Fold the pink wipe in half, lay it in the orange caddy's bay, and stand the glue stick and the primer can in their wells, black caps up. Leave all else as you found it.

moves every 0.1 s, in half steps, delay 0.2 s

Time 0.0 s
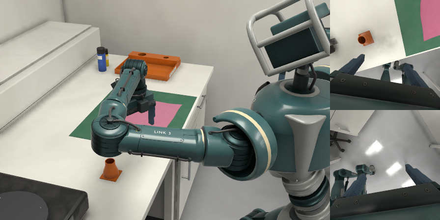C530 R632672601500600500575500566110e689608553 L478669507500600500575500566110e467624433

hold
B500499501
B500498503
B500496506
B501493509
B501490511
B501488514
B502486517
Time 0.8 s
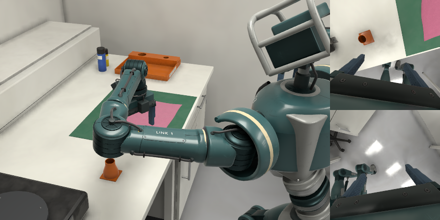C530 R631671603500600500573500568110e689608558 L479669506500600500573500568110e469624432

B502483520
B502481523
B502480526
B503478528
B503475530
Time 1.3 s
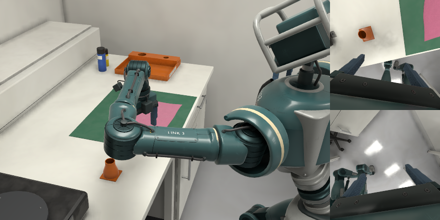C530 R626671612500600500568500573110e687608572 L482669504500600500568500573110e478624429

B503473532
B503472535
B504471537
B504469539
B504467540
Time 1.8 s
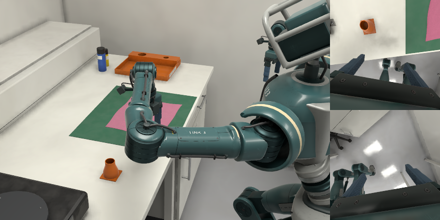C530 R616671627500600500558500581110e682608593 L487669501500600500558500582110e493624426

B504466542
B505464544
B505463545
B505462546
B505462547
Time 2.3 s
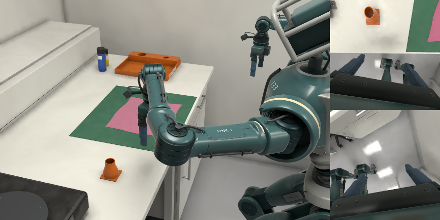C530 R603671641501600500546500589110e672608620 L493669498500600500546500589110e511624425

B505461549
B505460549
B505459550
B506459550
B506459550
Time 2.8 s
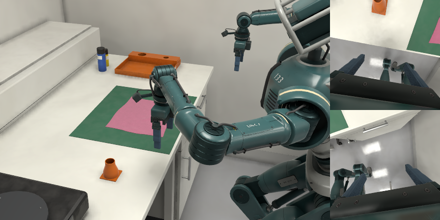C530 R582671658501600500528500596110e656608648 L503669496500600500527500596110e533624428

B506459551
B505459551
B505460550
B505460550
B506460550
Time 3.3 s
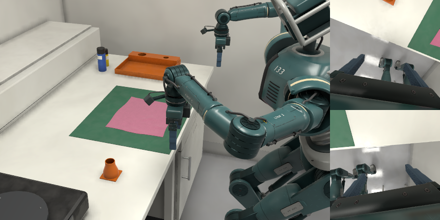C530 R562672669501600500511500599110e634608674 L511669496500600500511500599110e554624434

B506460548
B505462547
B505463546
B505464545
B504464543
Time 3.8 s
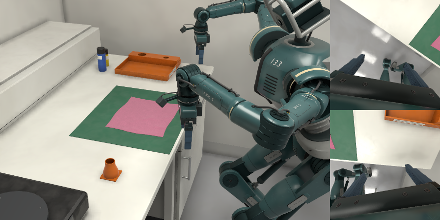C530 R539672676501600500493500600110e608608694 L520669497500600500493500600110e573624444

B504466542
B504467540
B504469539
B504471537
B503472534
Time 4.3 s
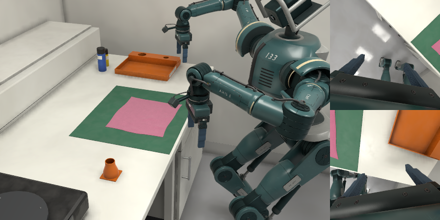C530 R518671679501600500477500597110e584608707 L527669499500600500477500597110e588624455

B503474532
B503476530
B503478527
B502480524
B502482522
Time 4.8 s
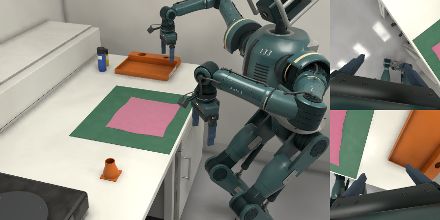C530 R501672679501600500466500594110e565608715 L532669501500600500465500594110e598624464

B501484520
B501486517
B501488514
B501491511
B501493509
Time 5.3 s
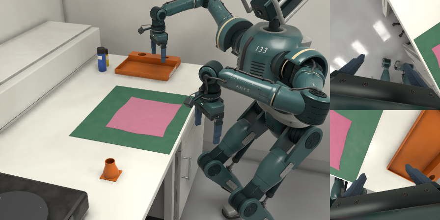C530 R491671678500600500459500591110e553608718 L535669503500600500458500591110e603624471

B501496506
hold
hold
hold
hold
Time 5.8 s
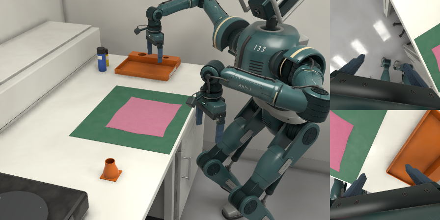C530 R488672677500600500457500590110e549608719 L536669503500600500456500590110e604624472

hold
R498500500
R494504500500500502500
R486508498498498506500
R478514498498496510500e498518506
R470516496498496516500e496526508
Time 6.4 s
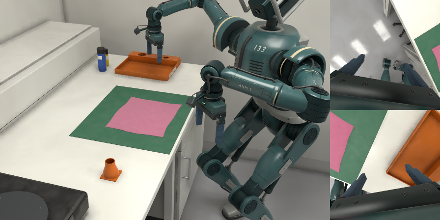C530 R487672677499600500456500590110e549608719 L536669503500600500456500590110e604624472

R462520494498494520500e496528508
R454522489496492522500e490532506
R446524483496490526500e486538504
R438522477496488530500e484542504
R432520467496484534500e478546500
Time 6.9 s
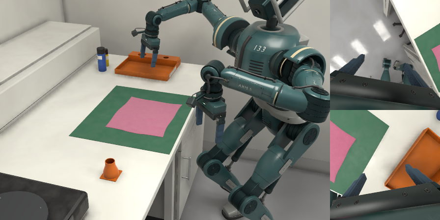C530 R476678675481598496451493587110e547617721 L536669503500600500456500590110e604624472

R428514455496480538500e476548498
R423510441494476542500e472550494
R423500423495470546500e464550490
R423488405495466550500
R429474385495462554500
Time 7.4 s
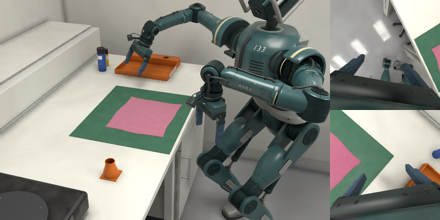C530 R456681661450585485440477577110e539630719 L536669503500600500456500590110e604625472

R439462367495456556500e448546471
R454448350497452558500e446538463
R468432344501448564500e446528459
R480424352511442572500e452518461
R487412368521436584500e458508462
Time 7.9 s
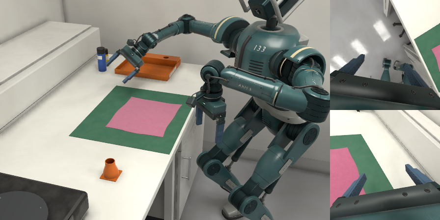C530 R441671626426551457433445550110e526641710 L536669503500600500456500590110e604624472

R499410380531434596500e464502466
R519418384539434604500
R543434386543434606500
R565454389545434606500
R579478397547434605500
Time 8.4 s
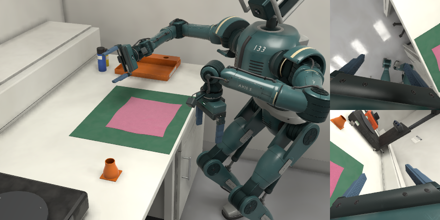C530 R444649593439508421490401498110e515643700 L536669503500600500456500590110e604625472

R589504407549432605500
R591530423549432601500
R587554443549432599500e474492460
R578572463549434595500
R564586483551434589500
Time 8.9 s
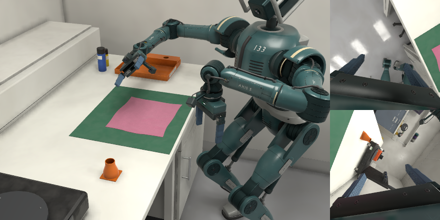C530 R468654569495519402587453487110e507640689 L536669503500600500456500590110e604625472

R546592501553434585500
R526596520555434579500
R508590536555436573500
R493580548555440565500
R477568558553446557500
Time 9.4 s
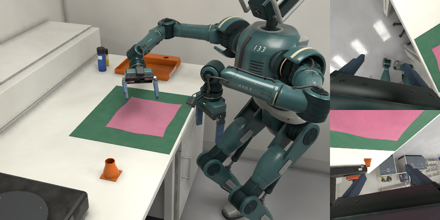C530 R477676571516564425593516533110e502635679 L536669503500600500456500590110e604625472

R465554564553450551500
R459540566553454545500
R457524564550460539500e492480470
R455512561546468533500e494486476
R455502555540472528500
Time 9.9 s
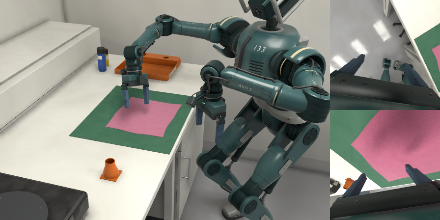C530 R467689589502596473553522582110e499628671 L536669503500600500456500590110e604625472

R459496548536476524500
R466494540532482518500
R472490532526486514500
R478492526520490512500
R486492516512494508500e500500498
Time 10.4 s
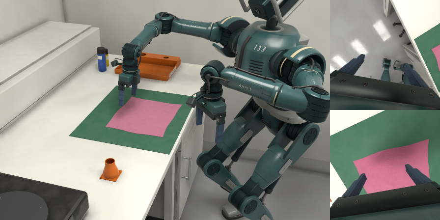C530 R458688601486599501534503594110e499624666 L536669503500600500456500590110e604624472

R494496508506498504500
hold
hold
hold
hold
R500500500500500500493 L492502514500504502485
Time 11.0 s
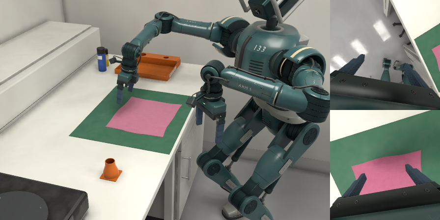C530 R456687602483598505532500595110e499624666 L536669503500600500456500590110e604624472

R500500500500500500485 L482504534500508506470
L469506562500516510500
R500500500500500500490 L457510584498522514469
L449514599498526518500
R500500500500500500492 L447516603498526518473e432502531
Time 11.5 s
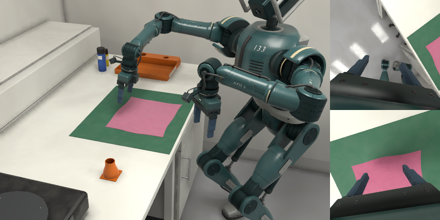C530 R456687602483598505532500595087e499624666 L530670515494600500466498594078e597625475

L449518605500528518500e432496537
R500500500500500500493 L451520607500528518482e432502541
L451520607500526518500e432508545
R500500500500500500492 L451520607500526518500
L453522607500528518500
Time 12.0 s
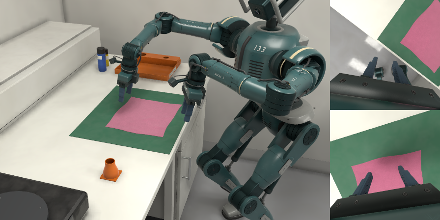C530 R456687602483598505532500595072e499624666 L516675543478597502491496600042e578625485

R500502500500500500493 L455524608500528520500
L455526608500528520500
R500500500500500500492 L457526606498526518500e447510565
L459528602498526518500
R500500500500500500493 L463528594500524518500
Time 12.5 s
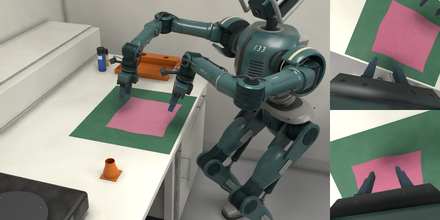C530 R456687602483598506532500595049e499624666 L504682572464593509517497599042e561629501

R500500500 L473524570500518512500
L482516544500512508500
L490508520500506506500
hold
hold
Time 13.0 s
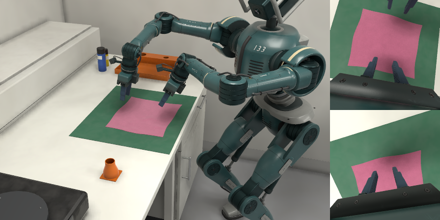C530 R456687602483598506532500595042e499624666 L498687588456589514532500595042e554633512

hold
hold
R498512500500498500500 L500512500
R498526500 L500528500
R496546498500498498500 L502548502500498498500
R496560498 L502562502e498526506
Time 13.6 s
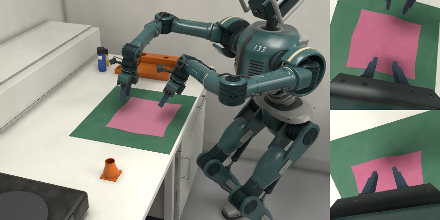C530 R456690602483598505531500595042e498625665 L498690588456589515532500595042e554635512

R496560500500498500500 L502562502
R500550500 L502552500
R500536500 L502536500
R500522500 L500522500
R500510500 L500510500
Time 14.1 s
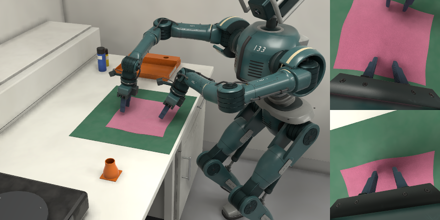C530 R455704602484599505530500595042e498631664 L499703589456589514531500595042e554642514

hold
L500500500
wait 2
R500502500 L500502500
R502504500 L500504500
R502508500 L498506500
R500508500 L498508500
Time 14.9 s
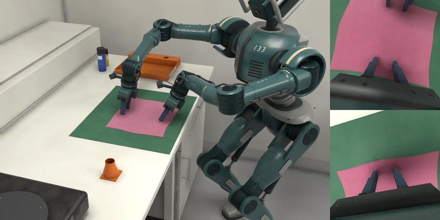C530 R456705602484599505530500595042e498632664 L499705589456589514531500595042e554643514

R500510500
R500510500500500498490 L498508500500498500490
L500508500500498500490
hold
L500506498
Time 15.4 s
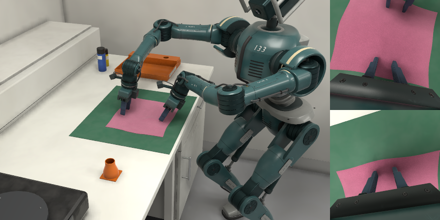C530 R456705602484599505530500595033e498632664 L498705589456588514530499595032e554643514

R500508502500500500492 L500508498498500498492
hold
hold
hold
R500508500502500500490 L500506496500500500490
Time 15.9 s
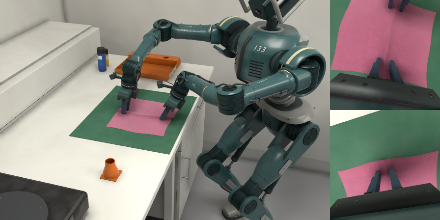C530 R456705602483599504530501595025e498632664 L499705589456589514530500595025e554643514

R500508500502500500490 L500508496500500500490
hold
L500508498498500498500
R500508502500500498494 L500508498498500498494
hold
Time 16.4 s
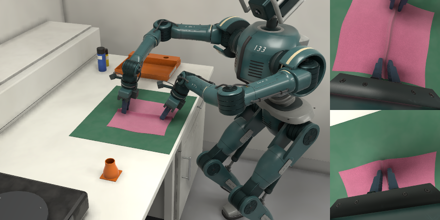C530 R456705602483598505530500595015e498632663 L499705589456588515531499595011e554643514

R498508502
R498510502500500500497
hold
R498502500500500500505 L498502500500500500500
hold
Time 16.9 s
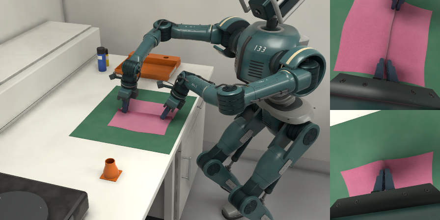C530 R455705602483599505530501595004e498632664 L499705589456588515531499595009e554643514

hold
R500502500
hold
R500502500500500500495 L500502500500500500495
R500494500 L500494500
R500484500 L500484500
R498464498 L498462498
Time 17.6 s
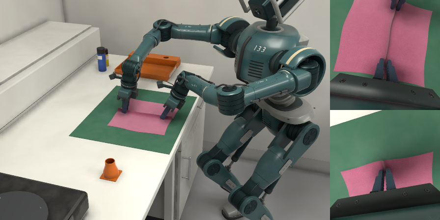C530 R455705602484599505530500595002e498632664 L499705589456588515531499595003e554643514

R498444496 L498444494
R496428486 L496428486
R492420478 L494420478
R490416468 L490416468
R488418460 L488418460e516450474
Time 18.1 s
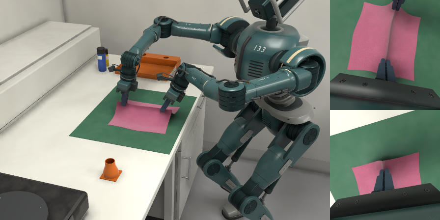C530 R454690599484599504530501595002e498626662 L498689586456588515530499595002e555636511

R485424452 L485422454
R483432450 L483430450
R484446456 L486448456
R488464468 L490464468
R494482484 L494482484
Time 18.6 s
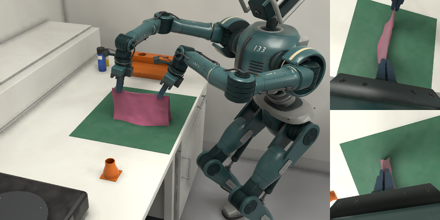C530 R451672588484599504530501595002e498619649 L494671576456588515530499595002e560626504

L498494494
hold
L500500500
hold
hold
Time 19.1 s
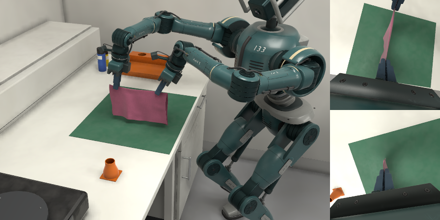C530 R450668585484599504530501595002e498618646 L493668573456588515531499595002e561625503

R500500500
hold
hold
hold
R500502500 L500502500
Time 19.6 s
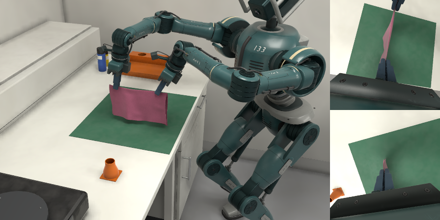C530 R450668585484599504530501595002e498618646 L493668573456588515530499595002e561625503

R500512502 L502512502
R502524506 L502524506
R504538518 L506538518
R510548532 L510550532
R515552546 L515552546
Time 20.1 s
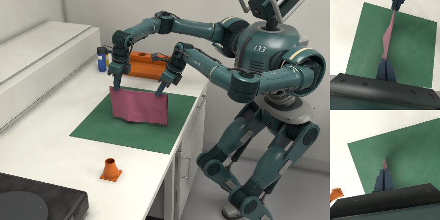C530 R450671586484599504530501595002e498620649 L493671573456588515530499595002e560627503

R519550556 L519550556e478516534
R521550562 L521548562
R521550562 L519550560
R519552558 L519554558
R519554556e513514554 L519554556
